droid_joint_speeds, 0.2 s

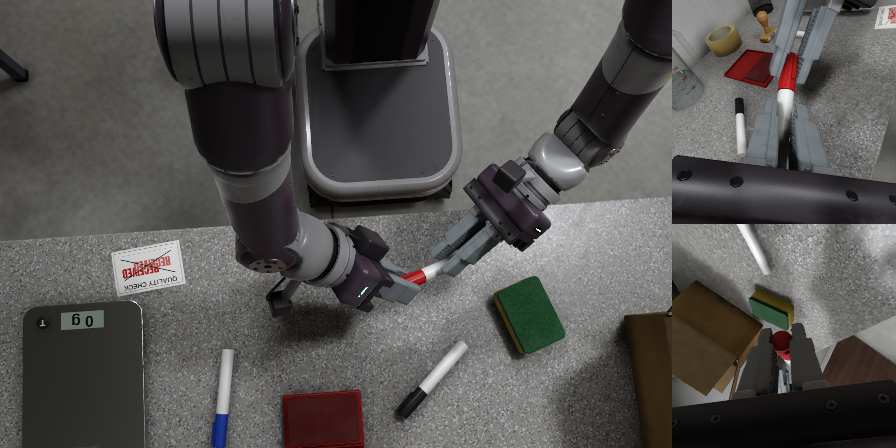R joints 3 45 36 82 89 42 148, 499 -60 138, 23 66 -71, -72 -38 -58, 17. L joints -5 23 96 46 -53 -57 164, 470 3 136, 56 -72 -41, -81 -39 -43, 15. Torso joints 880. Camera 547 -145 968, -15 1 -99, 7 100 0

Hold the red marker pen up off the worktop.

[-0.09, -0.02, 0.05, 0.01, 0.13, -0.02, -0.06, 1.00, 0.02, 0.04, -0.01, -0.03, -0.05, -0.03, -0.02, 1.00, 0.000]
